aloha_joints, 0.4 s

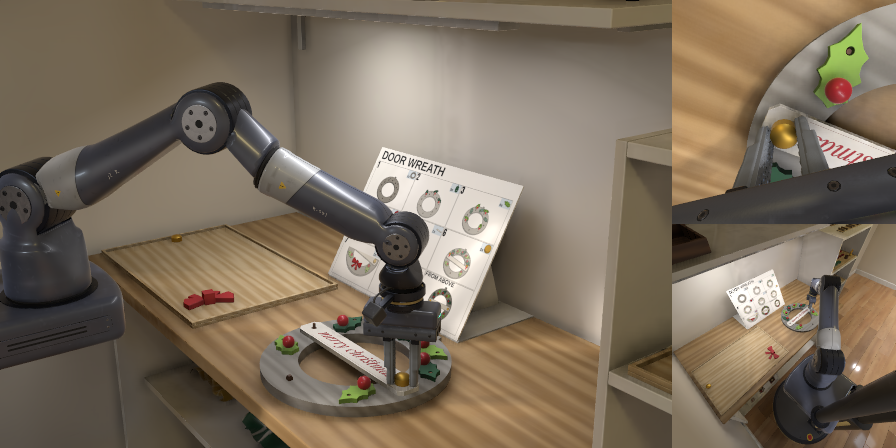R joints 50 72 43 0 65 -91, 460 -484 841, 0 0 -100, -66 76 0, 24. Torso joints 538. Base. Camera -245 -1414 1460, 51 80 -30, 84 -54 -3
[0.879, 1.254, 0.757, -0.004, 1.128, -1.592, 0.22, 0.538, 0.000, 0.000, 0.000]

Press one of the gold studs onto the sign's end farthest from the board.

[0.877, 1.253, 0.757, -0.005, 1.133, -1.590, 0.32, 0.538, 0.000, 0.000, 0.000]
